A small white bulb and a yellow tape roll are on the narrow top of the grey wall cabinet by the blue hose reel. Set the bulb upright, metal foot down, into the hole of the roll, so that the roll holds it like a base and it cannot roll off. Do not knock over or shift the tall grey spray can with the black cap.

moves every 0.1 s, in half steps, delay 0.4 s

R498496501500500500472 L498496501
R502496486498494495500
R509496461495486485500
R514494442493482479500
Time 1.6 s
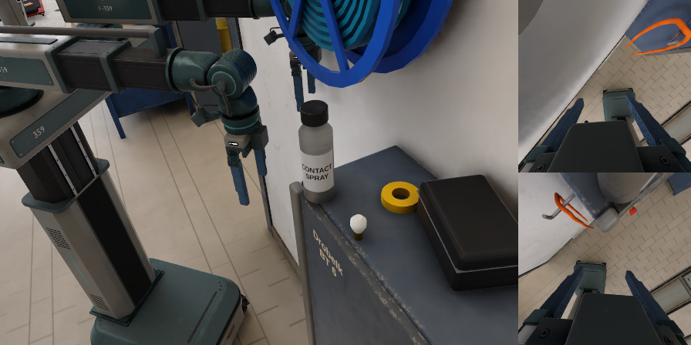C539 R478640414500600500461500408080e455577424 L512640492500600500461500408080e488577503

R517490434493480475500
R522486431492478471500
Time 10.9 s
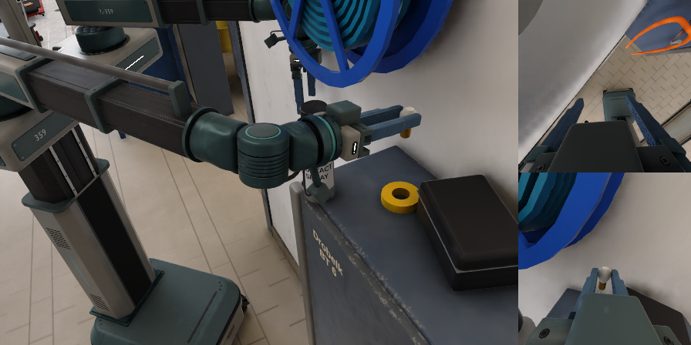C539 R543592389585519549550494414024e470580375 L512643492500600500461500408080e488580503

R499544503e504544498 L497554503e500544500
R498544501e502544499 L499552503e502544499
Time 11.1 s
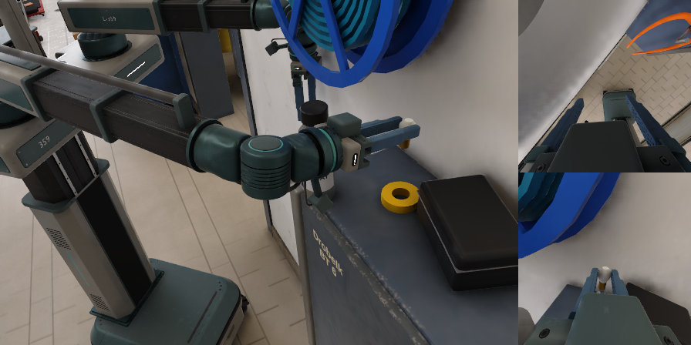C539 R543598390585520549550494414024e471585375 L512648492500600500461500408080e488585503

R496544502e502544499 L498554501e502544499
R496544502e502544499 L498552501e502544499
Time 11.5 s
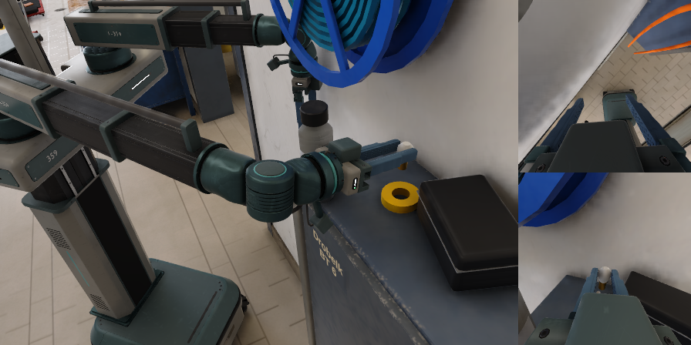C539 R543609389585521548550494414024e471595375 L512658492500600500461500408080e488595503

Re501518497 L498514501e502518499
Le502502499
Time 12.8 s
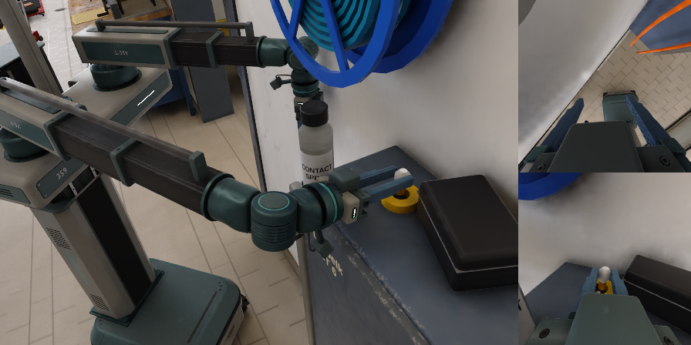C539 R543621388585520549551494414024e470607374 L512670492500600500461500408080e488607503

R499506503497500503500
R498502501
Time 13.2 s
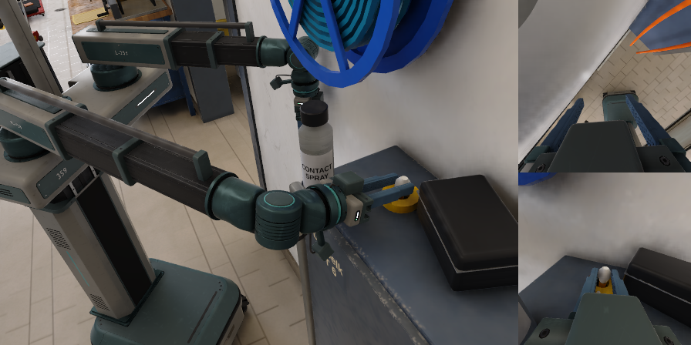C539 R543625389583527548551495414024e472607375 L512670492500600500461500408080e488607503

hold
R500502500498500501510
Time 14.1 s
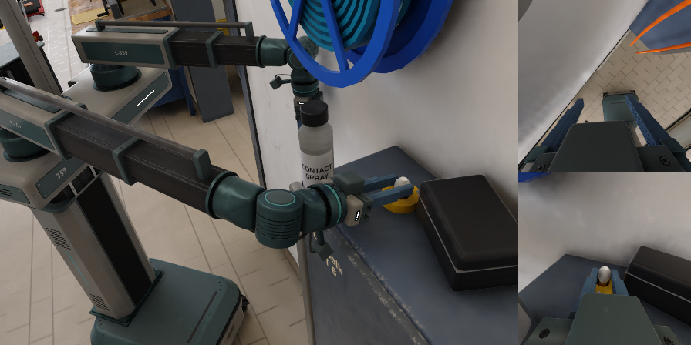C539 R543625389583528548551495414024e472607375 L512670492500600500461500408080e488607503

R464472483506500489500
R449466474507500486500
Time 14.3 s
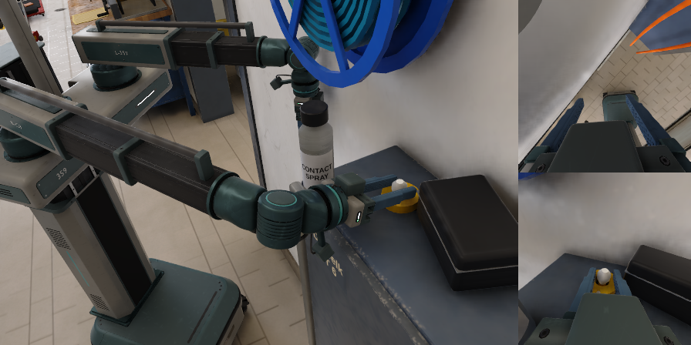C539 R544626389583529548551495414032e472607375 L512670492500600500461500408080e488607503

R437466467508500488518
R433470462506500489500
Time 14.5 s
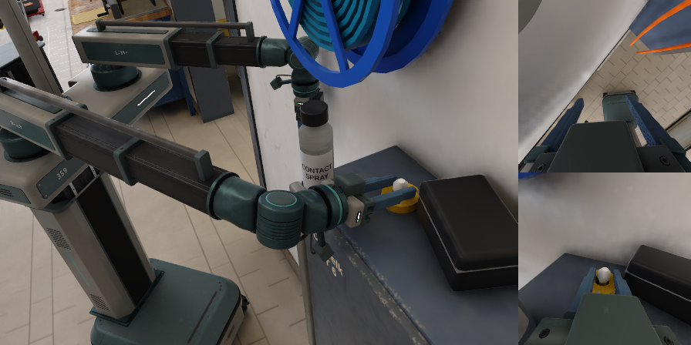C539 R543626389583528548551495414032e472607375 L512670492500600500461500408080e488607503

R448480471
R475488487501500497500
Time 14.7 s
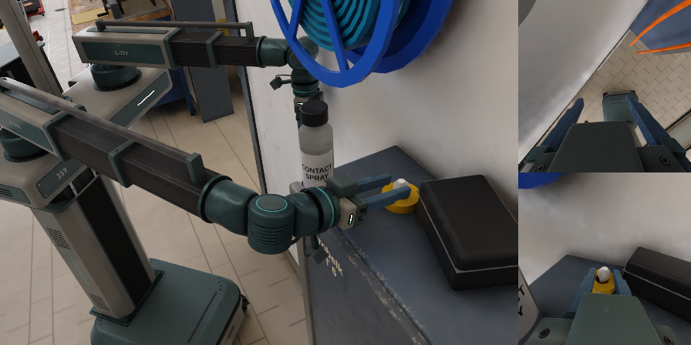C539 R540623387584524549551494414032e468607373 L512670492500600500461500408080e488607503

R493494499
hold
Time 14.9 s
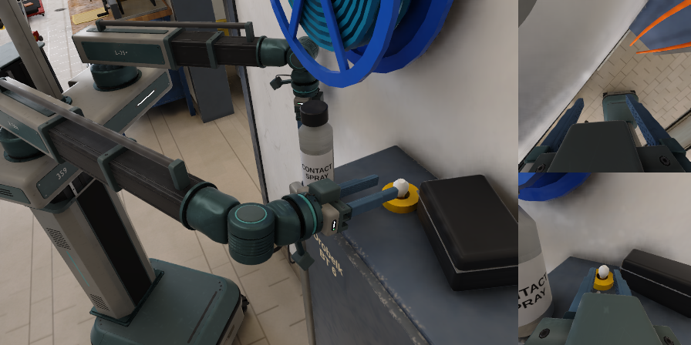C539 R533620383585519549551495414032e461607370 L512670492500600500461500408080e488607503

R499496503
hold
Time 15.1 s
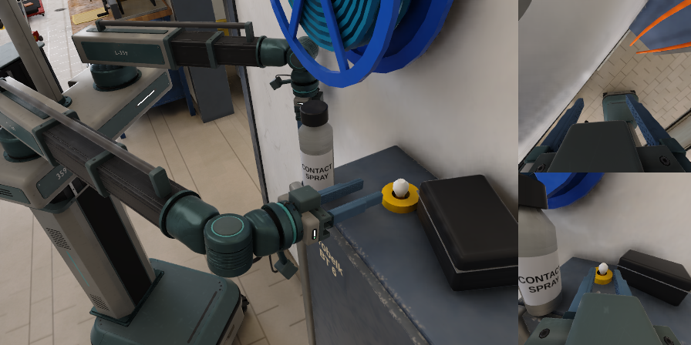C539 R527618379586516549551494414039e456607367 L511670492500600500461500408080e488607503

hold
hold
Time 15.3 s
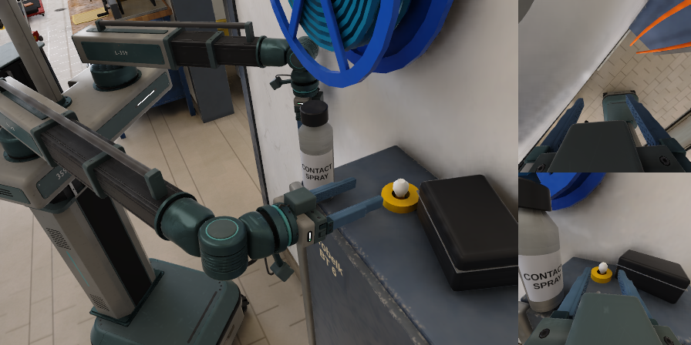C539 R526618379586516549551494414050e455607366 L512670492500600500461500408080e488607503

hold
hold
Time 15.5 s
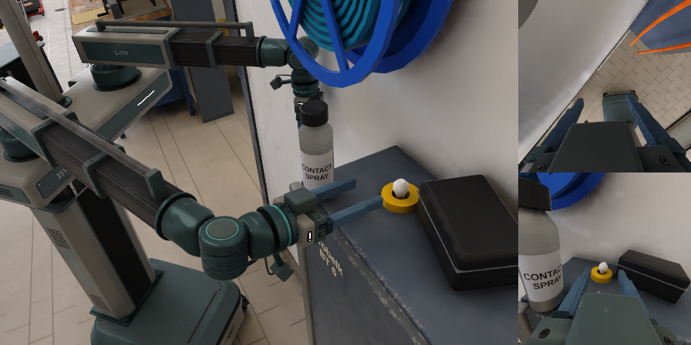C539 R526618379586516549551494414050e455607366 L512670492500600500461500408080e488607503

hold
hold
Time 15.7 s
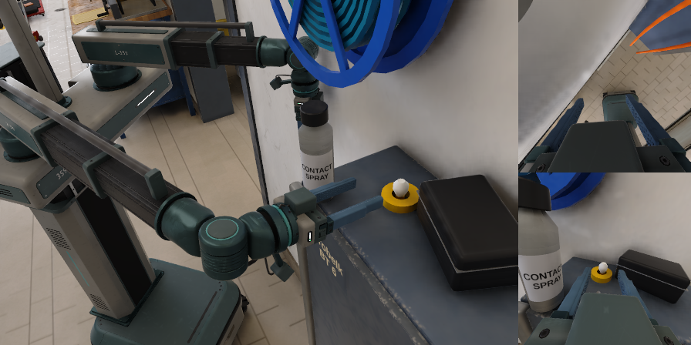C539 R526618379586516549551494414050e455607366 L512670492500600500461500408080e488607503

hold
hold
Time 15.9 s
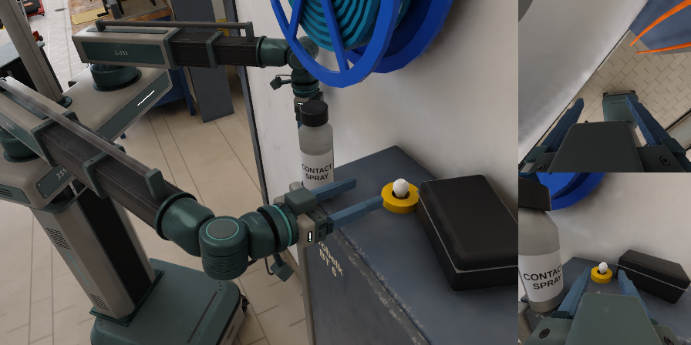C539 R526618379586516549551494414050e455607366 L512670492500600500461500408080e488607503

hold
hold
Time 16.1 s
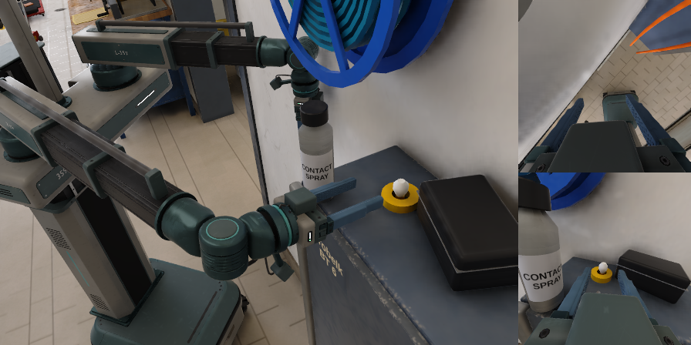C539 R526618379586516549551494414050e455607366 L512670492500600500461500408080e488607503

done
